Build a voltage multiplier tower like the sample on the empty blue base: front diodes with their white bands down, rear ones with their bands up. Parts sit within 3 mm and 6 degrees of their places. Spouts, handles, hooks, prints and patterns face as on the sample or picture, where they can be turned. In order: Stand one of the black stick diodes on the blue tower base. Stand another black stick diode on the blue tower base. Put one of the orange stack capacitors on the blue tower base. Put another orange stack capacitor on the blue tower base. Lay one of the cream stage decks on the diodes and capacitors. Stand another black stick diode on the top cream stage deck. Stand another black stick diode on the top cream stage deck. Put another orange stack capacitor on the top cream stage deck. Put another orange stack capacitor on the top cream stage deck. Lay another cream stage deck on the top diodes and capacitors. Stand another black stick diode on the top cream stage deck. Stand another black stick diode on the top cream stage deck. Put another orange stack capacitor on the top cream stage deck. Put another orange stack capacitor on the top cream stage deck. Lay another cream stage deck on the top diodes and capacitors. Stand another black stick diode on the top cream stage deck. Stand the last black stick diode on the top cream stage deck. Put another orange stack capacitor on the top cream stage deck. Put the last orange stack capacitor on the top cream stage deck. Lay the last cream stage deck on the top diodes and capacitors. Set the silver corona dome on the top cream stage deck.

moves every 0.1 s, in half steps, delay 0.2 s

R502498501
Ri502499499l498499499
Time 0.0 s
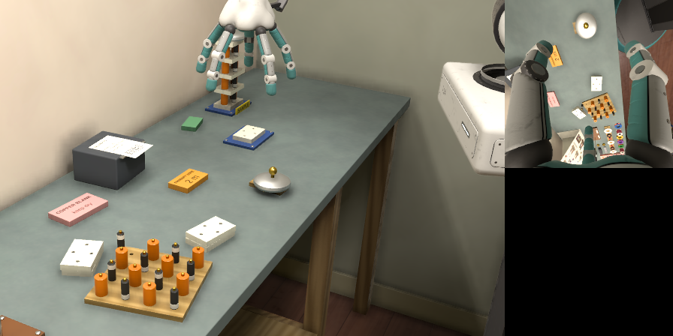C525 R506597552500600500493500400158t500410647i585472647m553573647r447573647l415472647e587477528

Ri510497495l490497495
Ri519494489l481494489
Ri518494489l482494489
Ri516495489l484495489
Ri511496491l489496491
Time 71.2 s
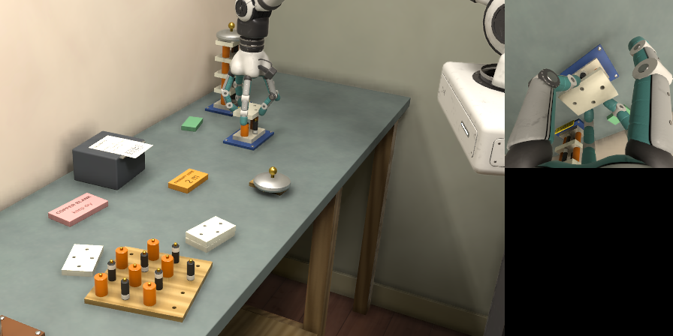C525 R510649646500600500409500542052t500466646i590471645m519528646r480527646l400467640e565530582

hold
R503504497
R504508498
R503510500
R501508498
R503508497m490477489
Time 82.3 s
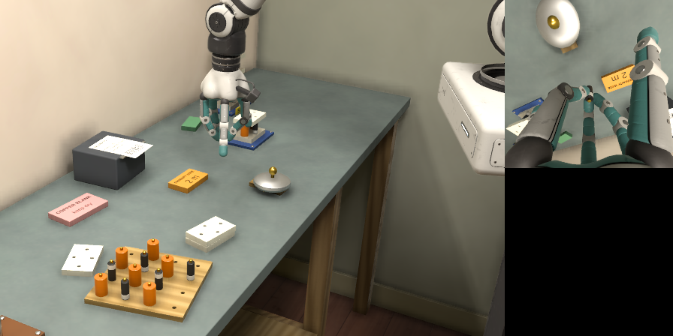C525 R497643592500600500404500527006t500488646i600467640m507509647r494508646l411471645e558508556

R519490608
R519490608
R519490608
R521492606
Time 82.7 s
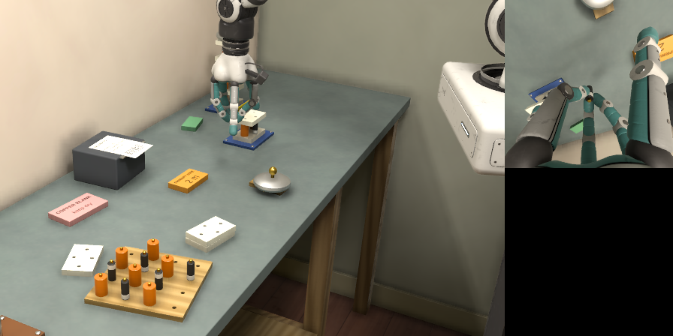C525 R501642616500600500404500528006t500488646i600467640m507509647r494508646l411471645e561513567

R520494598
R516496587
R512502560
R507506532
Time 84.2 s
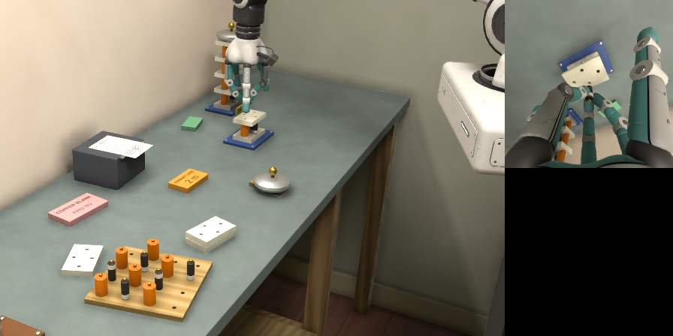C525 R507642648500600500404500528006t500488646i600467640m507509647r494508646l411471645e565528581

hold
hold
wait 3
R503502500499498502500
R504508501496498502500
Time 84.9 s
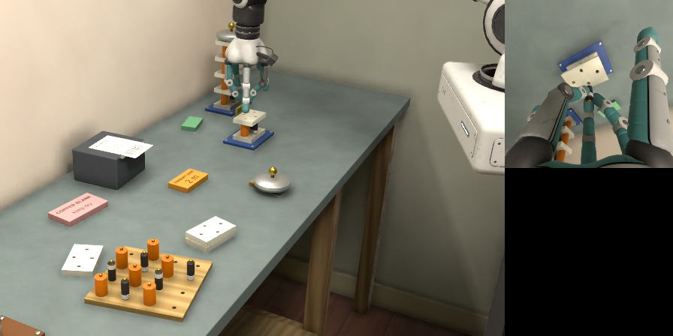C525 R507641647500600500404500528006t500488646i600467640m507509647r494508646l411471645e565528581

R504512501
R503512500
R501508498
R501506496
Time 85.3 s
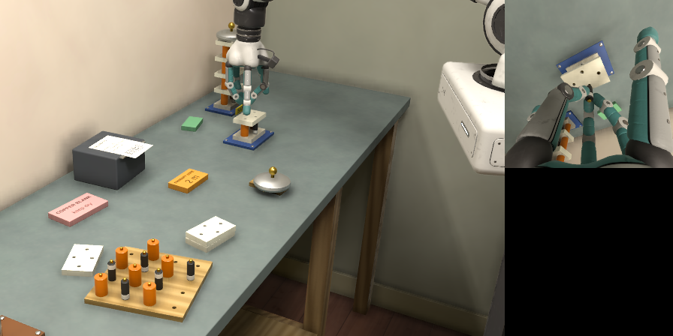C525 R507644648500600498404500527006t500488646i600467640m507509647r494508646l411471645e566530582

R503504497
R501504498
R501506498
R503508497
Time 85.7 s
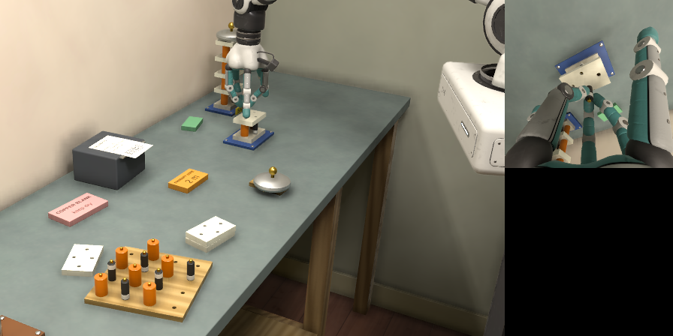C525 R507645648500600498404500527006t500488646i600467640m507509647r494508646l411471645e565531582

R504508495t501522485m487480484r513484487
R504508495t501525482m486478482r514482485
R504510495t501527480m485477480r515481483
R504512495t501527480
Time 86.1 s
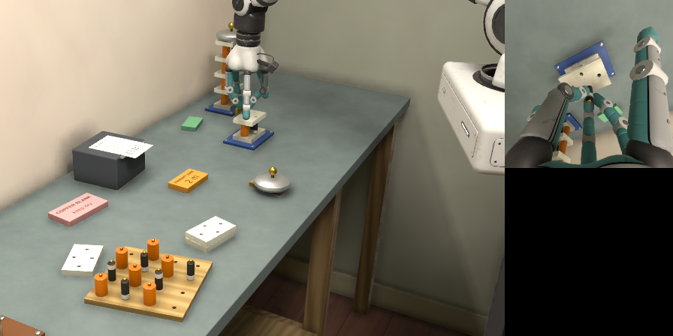C525 R507646648499600498404500527006t500488646i600467640m507509647r494508646l411471645e565532583

Rt501527480
R505512497t501527480
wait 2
R503506497
R503500497t501521486m488482486r512485488
R503498497t500507496m496493496r504495496
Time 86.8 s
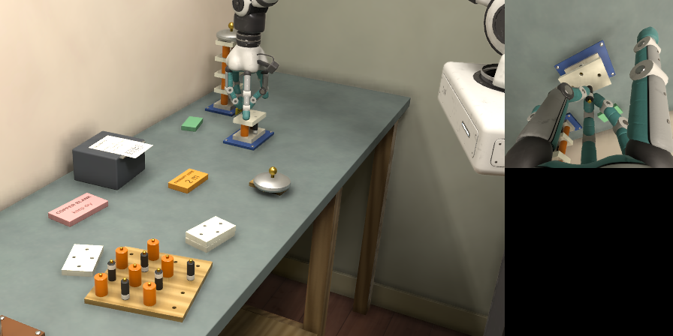C525 R507646648499600499404500527006t500489646i600467640m507509646r494508646l411471645e565532583

Rt500499500m501500500r500501500
hold
Rm500500499r500500499
Rt500500499m500500499r500500499
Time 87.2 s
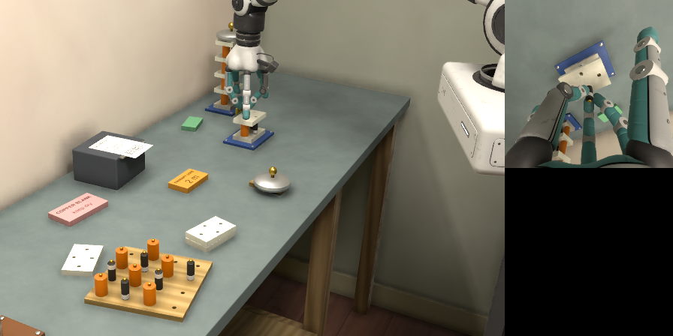C525 R507646648500600498404500527009t500487647i600467640m508510647r493510647l411471645e565532582

Rt500498499m501502499r499502499
Rt500494500i504499497m503505500r496505500l492497496
Rt500494500i506498495m504505500r496506500l487496492
Rt500497501i506498495m502503501r497504501l484495489
R501494498i507497494m501501500l485495489
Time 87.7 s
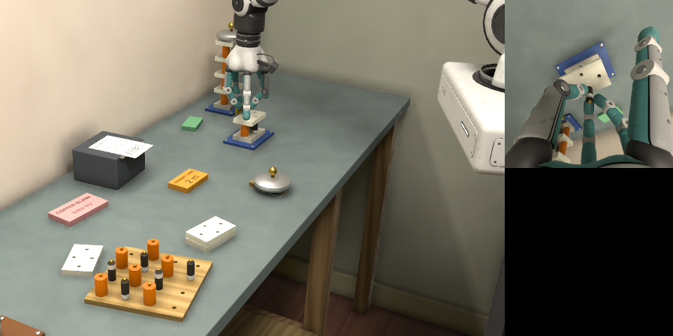C525 R507647648500600498404500527017t500483646i602467639m510514646r491513646l407470644e565532583

R501480498i507498494l489496491
R501464496i506498495
R501452480l496499497
R498450459
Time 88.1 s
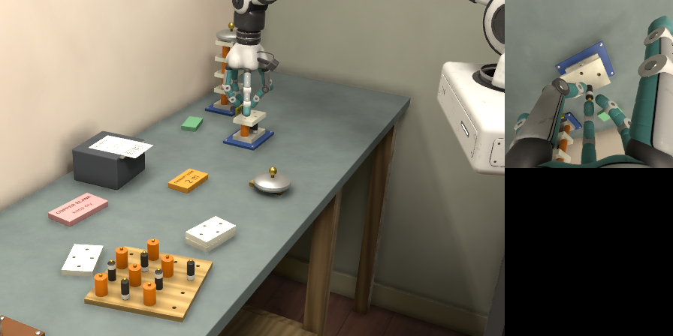C525 R507644648500600498404500527022t500481647i610464632m511516646r489516647l390464632e565531582

R494460427
R490476400
R490490387
R490498387
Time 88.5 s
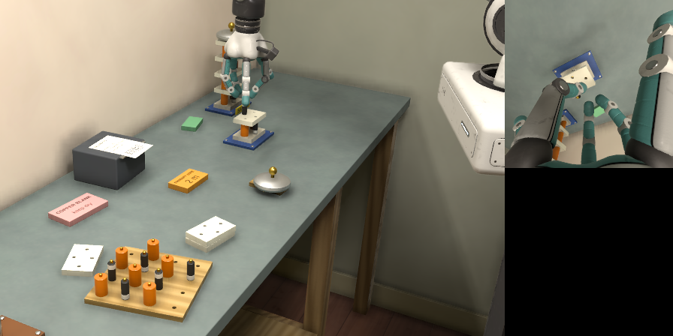C525 R506635636499600499404500527022t500481647i613463629m511516646r489516647l387463629e566519577

R490504387500500500500
R490506387
R490508387
R489508389
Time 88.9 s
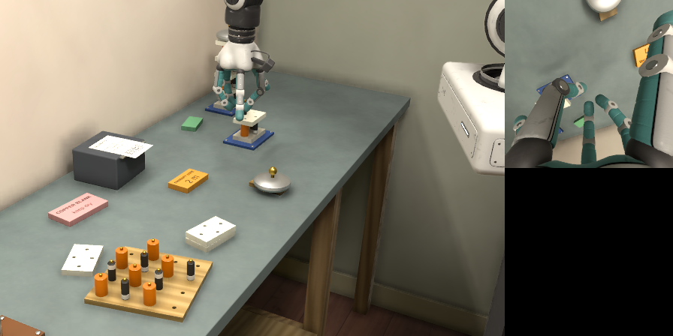C525 R503636612499600499404500527022t500481647i613463629m511516646r489516647l387463629e564508565

R490506390
R492506389
R490508387500500500500
R489508389
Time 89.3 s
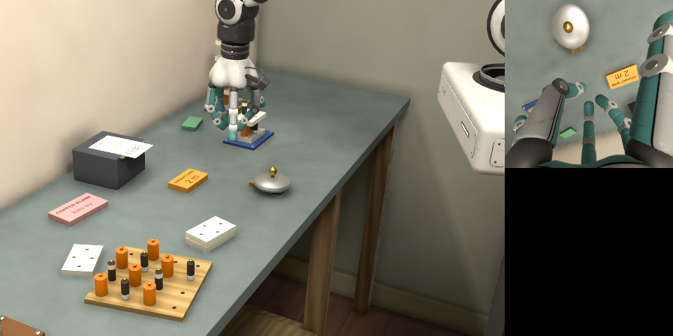C525 R500638588500600499404500527022t500481647i613463629m511516646r489516647l387463629e562502554

R490508390
R490508390
R490508390
R490508390
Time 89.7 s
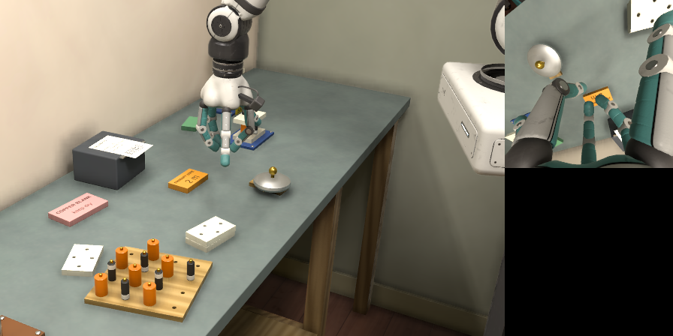C525 R497640563500600500404500527022t500481647i613463629m511516646r489516647l387463629e559499543

R489506389
R490508390
R490508390500500500500
R490508390
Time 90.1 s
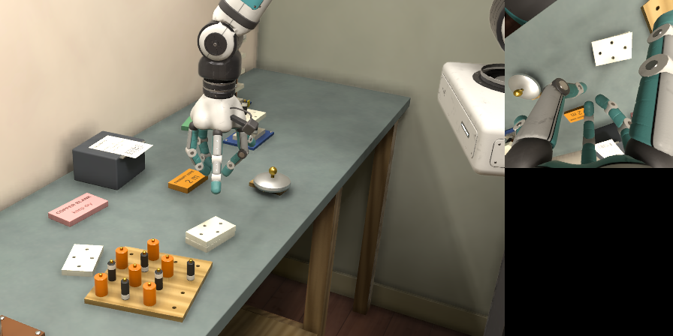C525 R494642539500600500404500527022t500481647i613463629m511516646r489516647l387463629e556498531

R490506390
R491508393
R491510393
R491510393
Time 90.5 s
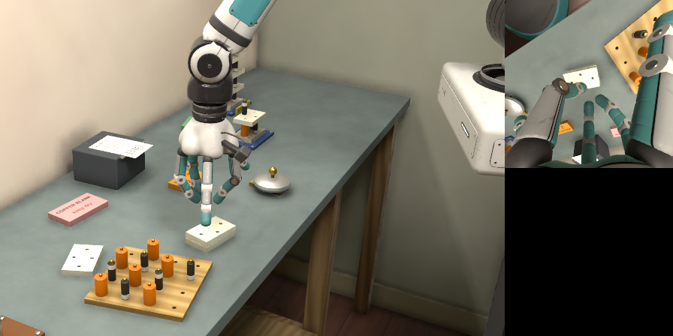C525 R492644515500600500404500527022t500481647i613463629m511516646r489516647l387463629e554500518

R491510399
R492512413
R495514441
R499514470
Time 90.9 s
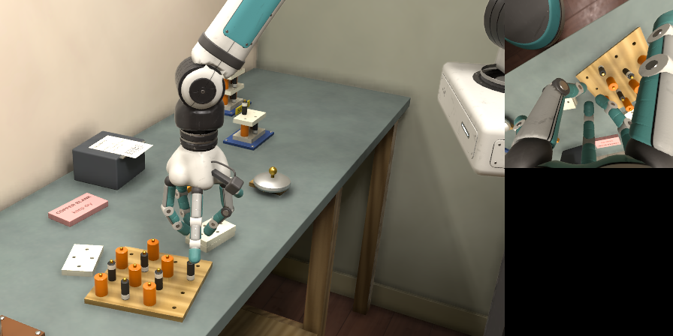C525 R489647492500600500404500527022t500481647i613463629m511516646r489516647l387463629e552504506

R501508490
hold
hold
R502496501500500500500
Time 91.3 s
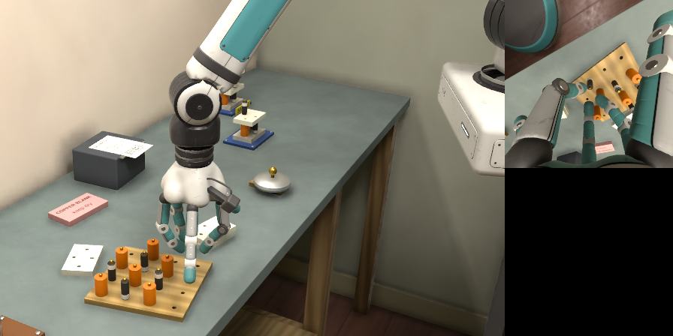C525 R488649485500600500404500527022t500481647i613463629m511516646r489516647l387463629e550507501

hold
R502500501
R500510503
R500520503
R500532503
